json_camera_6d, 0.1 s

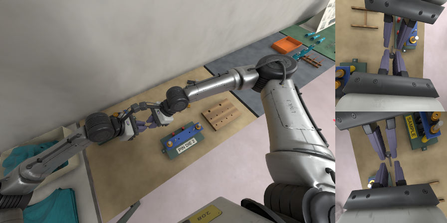R -72 54 513, -61 58 53, -41 -81 42, 19. L -115 69 498, 60 11 79, 41 81 -42, 12. Base. Head -24 62. Camera 699, 0 -46 -89
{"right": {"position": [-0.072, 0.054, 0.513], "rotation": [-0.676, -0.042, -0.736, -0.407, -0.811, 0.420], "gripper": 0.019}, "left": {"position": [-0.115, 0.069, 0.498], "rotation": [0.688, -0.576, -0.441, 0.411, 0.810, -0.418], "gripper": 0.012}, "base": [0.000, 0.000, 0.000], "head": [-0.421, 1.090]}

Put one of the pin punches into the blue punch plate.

{"right": {"position": [-0.035, 0.029, 0.512], "rotation": [-0.710, -0.006, -0.704, -0.407, -0.812, 0.418], "gripper": 0.019}, "left": {"position": [-0.114, 0.069, 0.498], "rotation": [0.687, -0.577, -0.442, 0.411, 0.810, -0.418], "gripper": 0.000}, "base": [0.000, 0.000, 0.000], "head": [-0.421, 1.090]}
